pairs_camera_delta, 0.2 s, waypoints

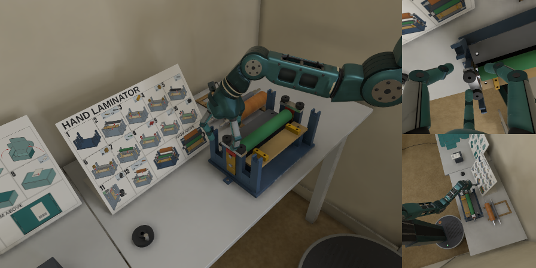R 73 8 803, 7 75 65, 99 4 -15, 69, tips 0 -43 153, 37 22 153, -37 21 153. Base. Camera 695, -7 -75 -66

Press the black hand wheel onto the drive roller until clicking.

position x=-1 y=-3 z=-7 rotation rx=-0.1 ry=+0.0 rz=-0.7 grip=-1 thumb thumb_x=+0 thumb_y=+1 thumb_z=-1 index index_x=+0 index_y=+0 index_z=+0 middle middle_x=+0 middle_y=+0 middle_z=+0 | base forward=+0 left=+0 turn_left=+0.0
